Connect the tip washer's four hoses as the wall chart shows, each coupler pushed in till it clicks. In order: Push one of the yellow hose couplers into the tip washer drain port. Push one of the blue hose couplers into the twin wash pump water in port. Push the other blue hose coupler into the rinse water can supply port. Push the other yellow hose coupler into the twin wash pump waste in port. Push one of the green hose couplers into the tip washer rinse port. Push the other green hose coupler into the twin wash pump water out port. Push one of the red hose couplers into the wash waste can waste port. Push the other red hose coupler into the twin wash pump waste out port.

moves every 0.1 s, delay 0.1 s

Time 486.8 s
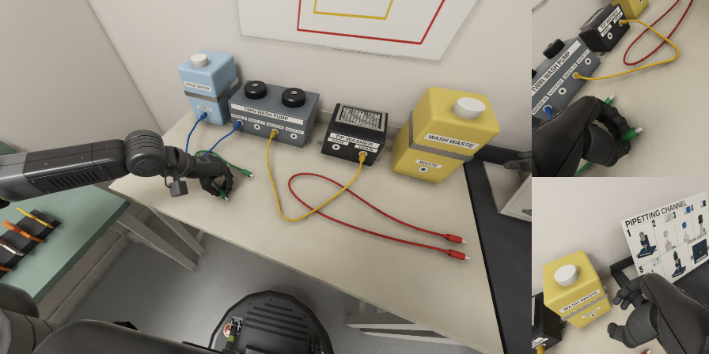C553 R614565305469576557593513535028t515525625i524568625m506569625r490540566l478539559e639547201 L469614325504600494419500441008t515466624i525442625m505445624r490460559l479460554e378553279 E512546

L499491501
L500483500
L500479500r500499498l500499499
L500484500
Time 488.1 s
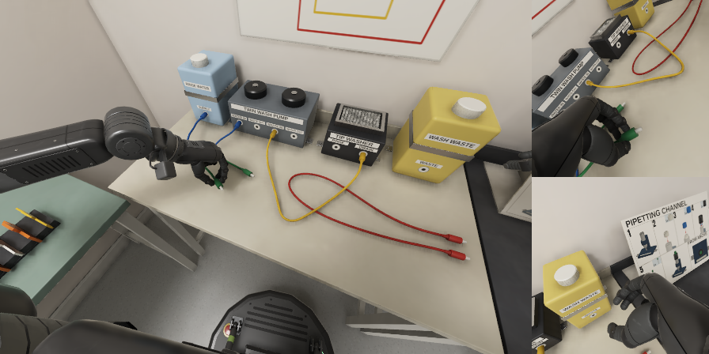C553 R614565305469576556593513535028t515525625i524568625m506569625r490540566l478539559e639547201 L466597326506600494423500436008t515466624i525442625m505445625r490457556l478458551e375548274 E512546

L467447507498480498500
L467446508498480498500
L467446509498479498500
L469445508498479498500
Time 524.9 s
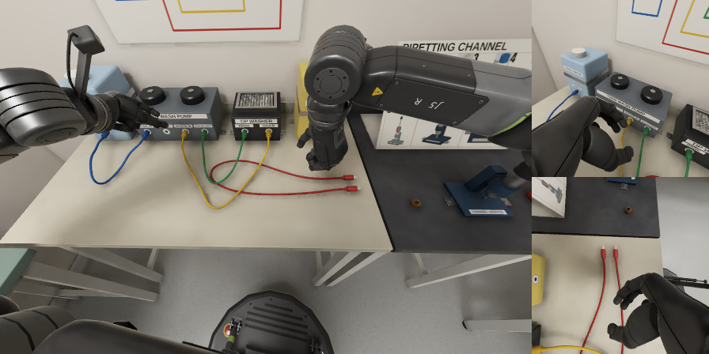C553 R531578328461579547573557463029t515525625i524569625m507569626r490541566l478539559e600533285 L444568344544576547571503429029t515475625i524431626m506431625r490460566l478461559e373544266 E512546

R555471480510486489500e543470460 L563518511512506513500
R556470480510485488500e543475456 L565518510510507514500
R557471479510485488500e541485453 L566518509508508514500
R557471479509485488500 L566518508505508514500
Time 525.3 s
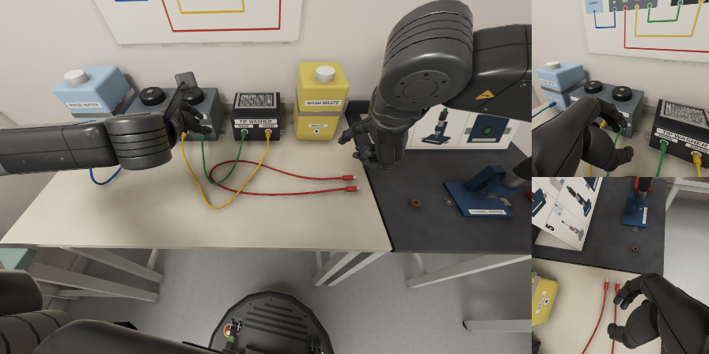C553 R552568321463579550586549486029t515525625i524569625m507569626r490541566l478539559e617525269 L468576349535577554561525425029t515475625i524431626m506431625r490460566l478461559e390542293 E512546

R557471480509486488500 L566517506503509514500
R557470480509486487500 L567517504501509514500e567499546
R556471480510486487500 L566516502499510513500e567497536
R555471479509485487500 L565515498496510512500e566497528
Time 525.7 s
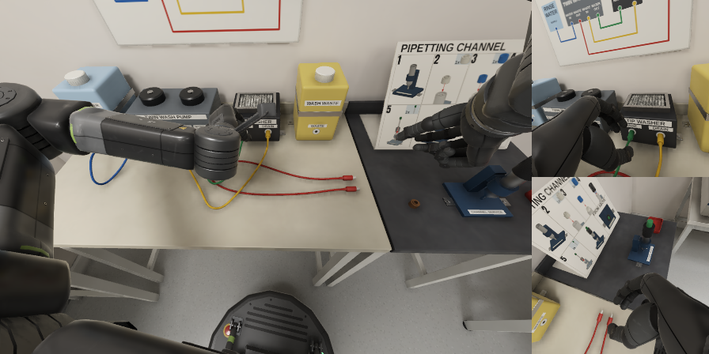C553 R574557314466578553593535509029t515525625i524569625m507569626r490541566l478539559e631526247 L493583351527581551546536419029t515475625i524431626m506431625r490460566l478461559e414541311 E512546

R555470479509485487500 L565514494494511512500e564498521
R552472480508486488500 L564514489491512511500e560499516
R547475483508488489500 L563513485489513511500e557499511
R539479486506491492500 L561512482487513510500e554499506
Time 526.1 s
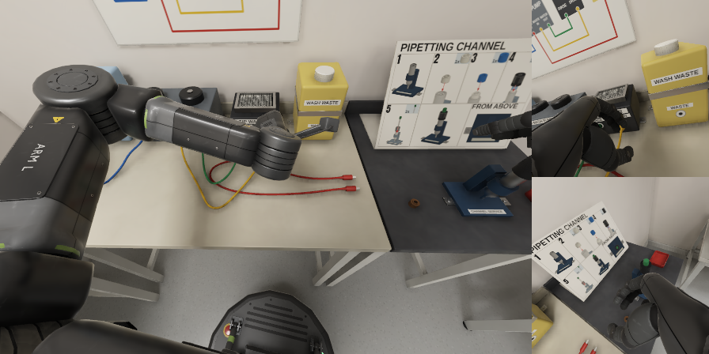C553 R594546307468577555594518529029t515525625i524569625m507569626r490541566l478539559e638534223 L517589347520590539528532410029t515475625i524431626m506431625r490460566l478461559e438541318 E512546

R530482489504495495500 L561511479485514509500e553500502
R517489493 L560514478483514507500e551503499
R505496497500499499500 L557516480481514506500
L550519485482512504500
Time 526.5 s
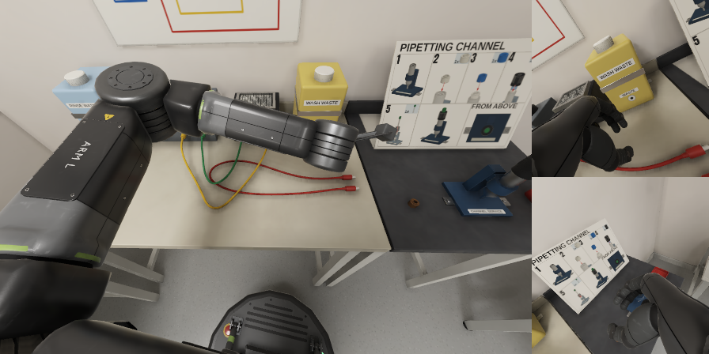C553 R603542304468576556593513535029t515525625i524569625m507569626r490541566l478539559e639538215 L541596339514598514508513401029t515475625i524431626m506431625r490460566l478461559e457542319 E512546

L539520490486510502500
L527520494492506501500
L517515497
L508508499
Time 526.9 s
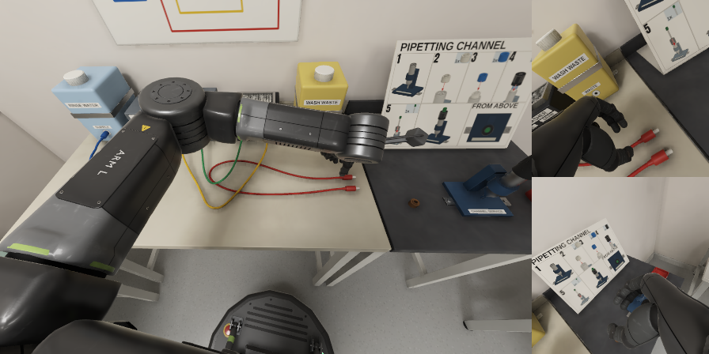C553 R602542304468577556593513535029t515525625i524569625m507569626r490541566l478539559e639538215 L553603336512599500498500400029t515475625i524431626m506431625r490460566l478461559e467548317 E512546

L502503499
hold
hold
hold
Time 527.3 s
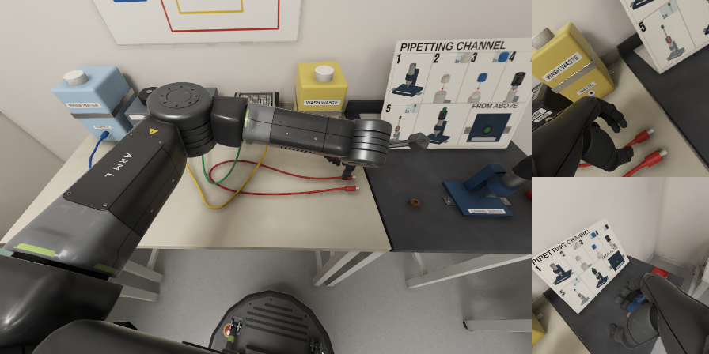C553 R602542304468577556593513535029t515525625i524569625m507569626r490541566l478539559e639538215 L554604336513599500498500400029t515475625i524431626m506431625r490460566l478461559e468548317 E512546

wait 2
R498498499 L497498500
hold
R497498500
L498499499
hold
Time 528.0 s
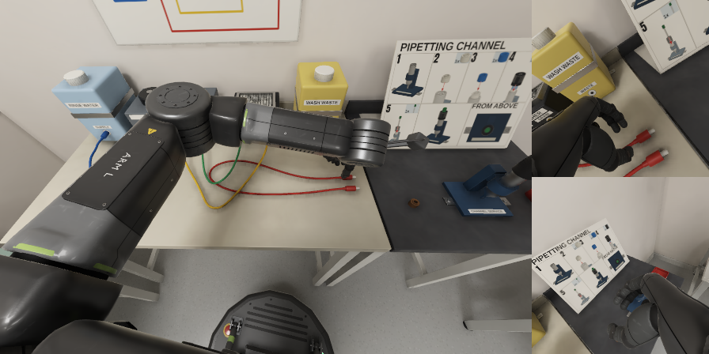C553 R602542304468577556593513535029t515525625i524569625m507569626r490541566l478539559e639538215 L553604336513599500498500400029t515475625i524431626m506431625r490460566l478461559e468548317 E512546

hold
L502504501
L505509503500499501500e511502497
R499499499 L508514503e514506496
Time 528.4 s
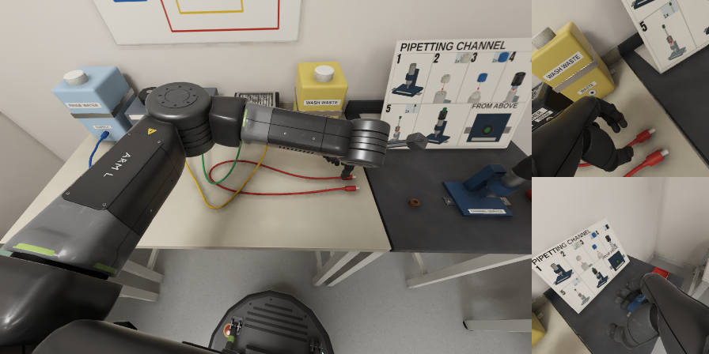C553 R602542304468577556593513535029t515525625i524569625m507569626r490541566l478539559e639538215 L554605336513599500499500400029t515475625i524431626m506431625r490460566l478461559e469549317 E512546

L508515503500499502500e513513496
L505517501500499501500e509519497
L502515500e506520497
L500511500e502516498
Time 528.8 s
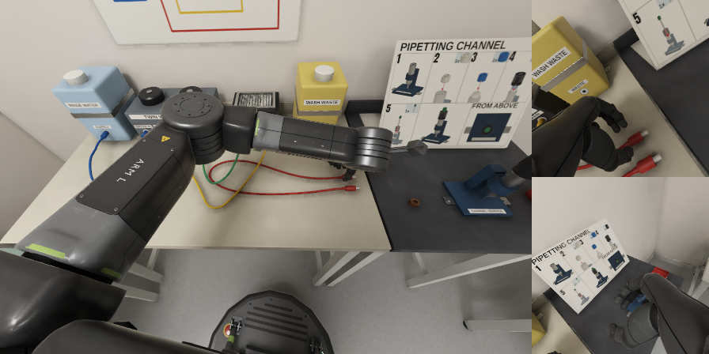C553 R602542304468577556593513535029t515525625i524569625m507569626r490541566l478539559e639538215 L557611337510599500500500400029t515475625i524431626m506431625r490460566l478461559e472554315 E512546

L500508499e502514498
Le502509498
hold
L499503499
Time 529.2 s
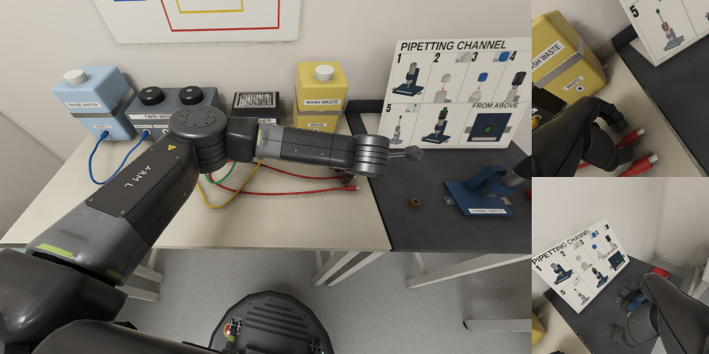C553 R602542304468576556593513535029t515525625i524569625m507569626r490541566l478539559e639538215 L557614337511599500500500400029t515475625i524431626m506431625r490460566l478461559e473558315 E512546

Lt500496500i500503500m500501501
Lt500494500i500506500m500504501
hold
L499503499t500494500i500506500m500504501
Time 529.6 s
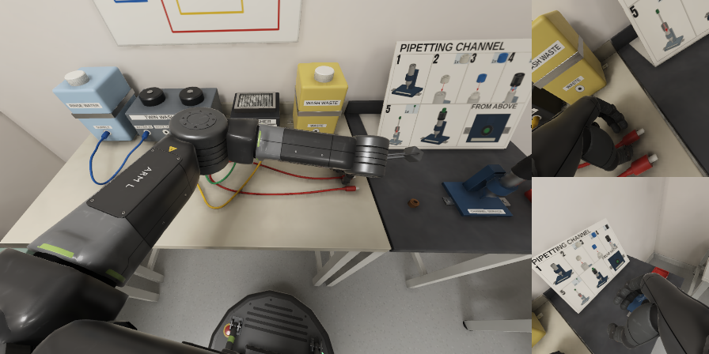C553 R602542304468577556593513535029t515525625i524569625m507569626r490541566l478539559e639538215 L557614338511599501500501400023t515472625i524435626m506433625r490460566l478461559e473558315 E512546

L499503498499500500500t500494500i500506500m500504501
Lt500494500i500506500m500505501
Li500506499m500505500
Lt500499499i500501499m500505500
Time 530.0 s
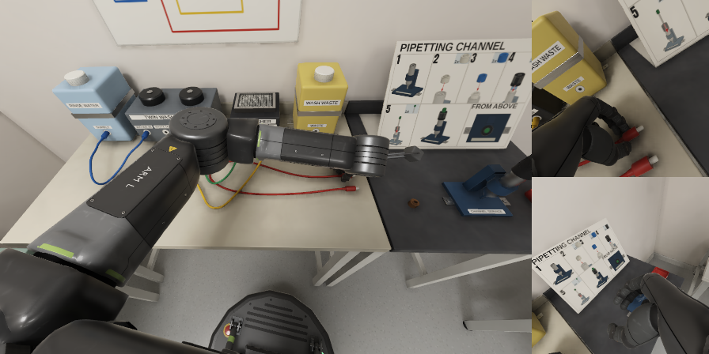C553 R602542304468577556593513535029t515525625i524569625m507569626r490541566l478539559e639538215 L557614338511599501500501400013t515467625i524440626m506438625r490460566l478461559e473558315 E512546

Lm500505500
Lm500504500
Lm500504501
Lt501498500m500499501
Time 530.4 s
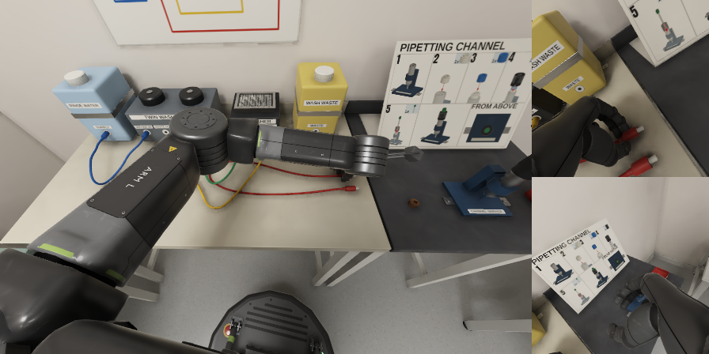C553 R602542304468577556593513535029t515525625i524569625m507569626r490541566l478539559e639538215 L557614338511599500500500400011t514467624i524440625m506443624r490460566l478461559e473558315 E512546

Lt502488496i499506498m500503498r500500499l501500499
Lt503477492i498511496m499508496r500500497l501500497
Lt504471488i497515495m499511495
Lm499511495r500500497
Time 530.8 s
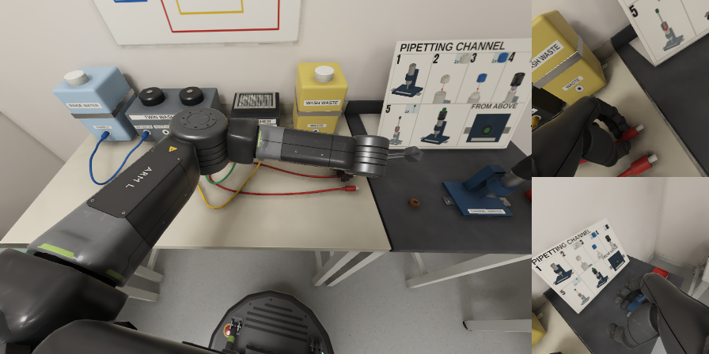C553 R602542304468576556593513535029t515525625i524569625m507569626r490541566l478539559e639538215 L557614338511599500500500400007t515465624i524440625m506445624r490460564l479461558e473558315 E512546

Li497514495r500500497l501500498
Ll501500498
Lt504473488i497515494r500500497l500500498
Lm500511495r500500497l500500498
L498498499499498499500
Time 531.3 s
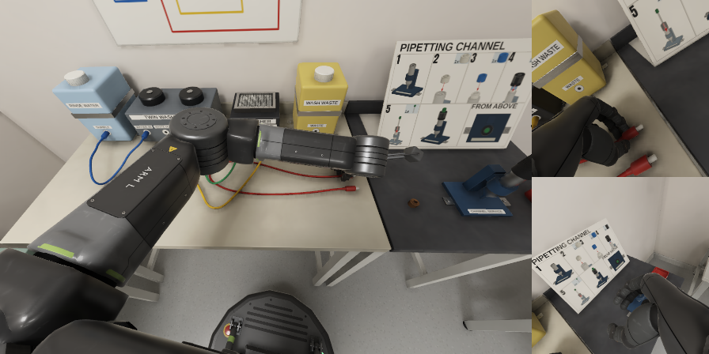C553 R602542304468576556593513535029t515525625i524569625m507569626r490541566l478539559e639538215 L557614338511599500500500400006t514464624i523440626m506445624r490460560l479460554e472558315 E512546

L498490499499496498500r500499497l500499498e500503500
L497484500499491495500
L495482500498484491500t503480492i499512496m498508496l500499498
L493483500496478488500t503480493m498508497r500499499
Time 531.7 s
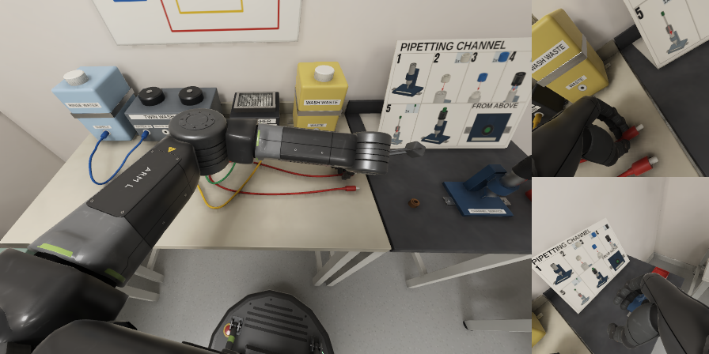C553 R602542304468577556593513535029t515525625i524569625m507569626r490541566l478539559e639538215 L557611337515599500508499400006t514464624i523440626m507445624r490459557l478459552e471559315 E512546

L492485501495476486500i498511496l500499499
L490486502494475486500r500499499
L489487503492475486500
L487489503491476486500e490506501
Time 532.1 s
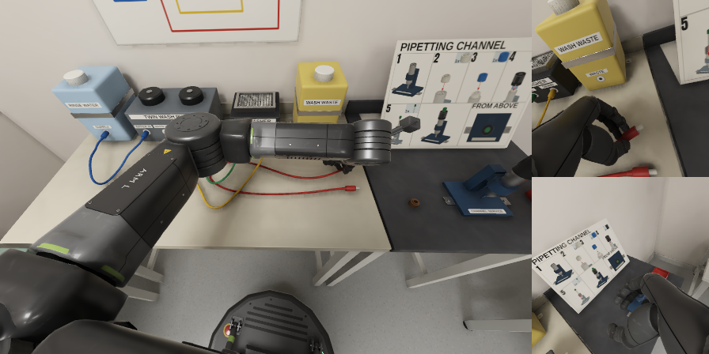C553 R602542304468576556593513535029t515525625i524569625m507569626r490541566l478539559e639538215 L554605338533595501538488408007t514464624i524440626m506445625r490458556l478459551e469562315 E512546

L485491503490476486500i498512496r499499499e488507502
L484493504489477485500
L483496504488477485500
L483498505487478485500
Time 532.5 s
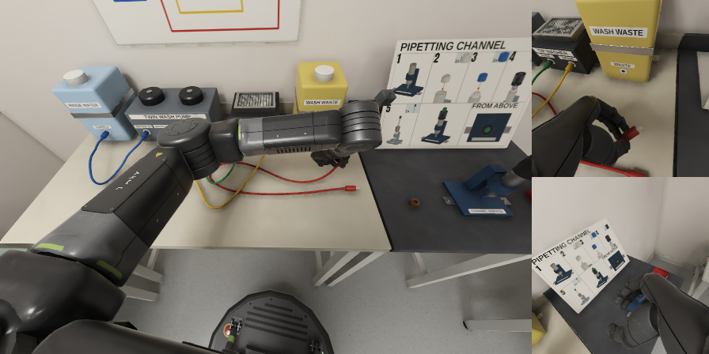C553 R602542304468577556593513535029t515525625i524569625m507569626r490541566l478539559e639538215 L550601340550587501560467427007t514464624i523440626m506445625r490457556l478458551e463566316 E512546

L483501505486479486500
L483503506484480486500
L484504506484480486500
L485504508483481485500e482516496
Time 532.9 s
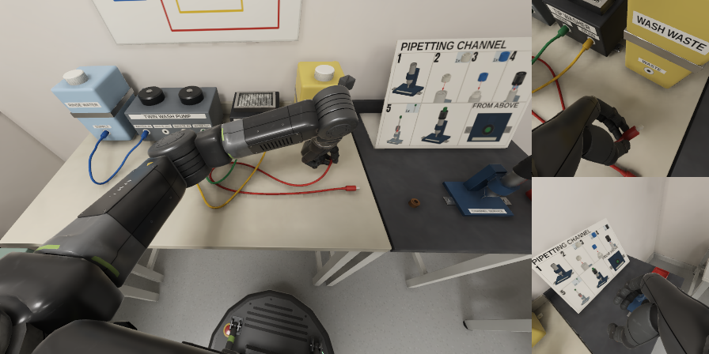C553 R602542304468576556593513535029t515525625i524569625m507569626r490541566l478539559e639538215 L544602342565576502568442455007t514464624i523440626m506445625r490457556l478458551e456573315 E512546

L487503510482482485500
L489503512481483485500
L492504513480484485500
L494505518483487487500
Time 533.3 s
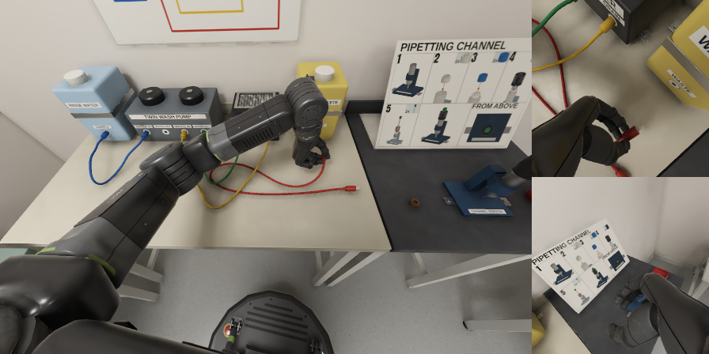C553 R602542304468577556593513535029t515525625i524569625m507569626r490541566l478539559e639538215 L541603346578562503562422488007t514464624i523440626m506445625r490457556l478458551e451579313 E512546

L496505526488491491500
L498505529494495495500
L500504528
L500503521t503478492i498513496m500509496
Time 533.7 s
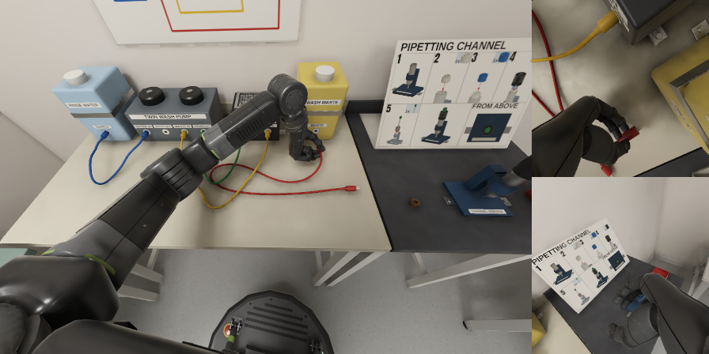C553 R602542304468577556593513535029t515525625i524569625m507569626r490541566l478539559e639538215 L540605356585553503553415506007t514464624i523440626m506445625r490457556l478458551e453580313 E512546

Lt503479493i498512496
hold
Lt503479492i498513495
L498499499
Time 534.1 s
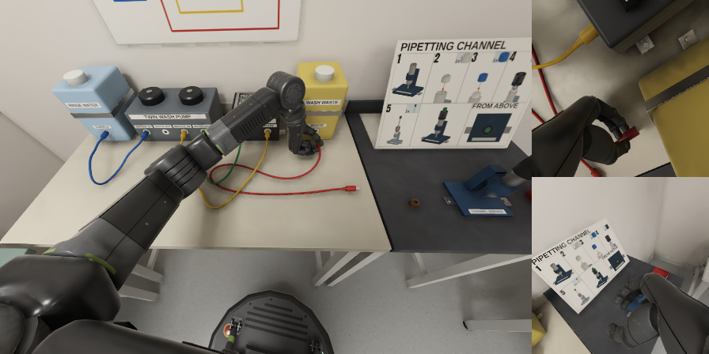C553 R602542304468577556593513535029t515525625i524569625m507569626r490541566l478539559e639538215 L540606360585553503553415506007t514464625i523440626m506445625r490457556l478458551e454579313 E512546

hold
hold
L499498503502500500500
L499497507504501500500
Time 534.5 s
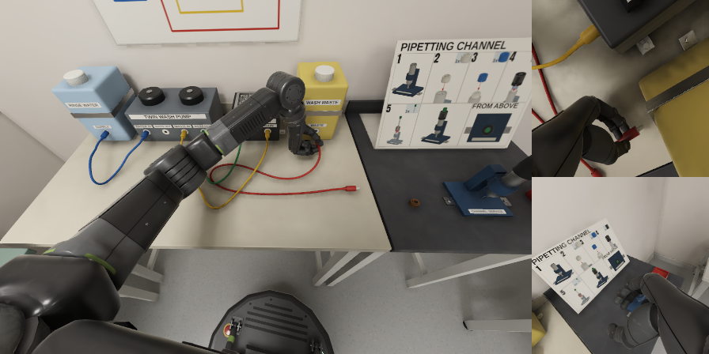C553 R602542304468577556593513535029t515525625i524569625m507569626r490541566l478539559e639538215 L540606360585553504553415505007t514465625i524441626m507445625r490457556l478458551e453579313 E512546

L499497510506501500500
L500497510506501500500
L500498509505501500500
L500498508
